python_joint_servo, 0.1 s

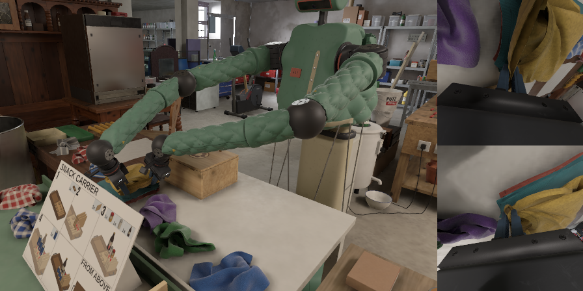R joints 80 11 -109 37 -78 95 -152, 967 -180 63, -40 -18 -90, 0 -98 20, 7. L joints 77 13 -101 74 98 -46 63, 846 -192 64, 1 -51 -86, 14 -85 50, 7. Torso joints 786. Camera 1326 798 616, -60 -72 -35, -77 63 2
right.servo_j([1.397, 0.189, -1.911, 0.639, -1.367, 1.660, -2.658])
right.gripper.move(0.007)
left.servo_j([1.341, 0.220, -1.771, 1.292, 1.706, -0.801, 1.103])
left.gripper.move(0.007)
torso.move(0.786)

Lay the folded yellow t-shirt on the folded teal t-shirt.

right.servo_j([1.396, 0.191, -1.912, 0.644, -1.368, 1.659, -2.656])
left.servo_j([1.342, 0.219, -1.776, 1.294, 1.708, -0.798, 1.105])
